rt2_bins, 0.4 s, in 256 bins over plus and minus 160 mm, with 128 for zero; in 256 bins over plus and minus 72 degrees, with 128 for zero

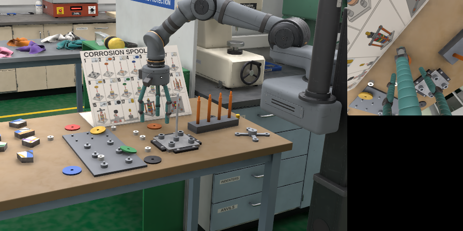R 616 277 838, -2 -1 -100, -7 -100 1, 91. Camera -833 996 1401, 83 -46 -32, -47 -88 3

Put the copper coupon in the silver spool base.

0 129 128 125 128 128 128 74
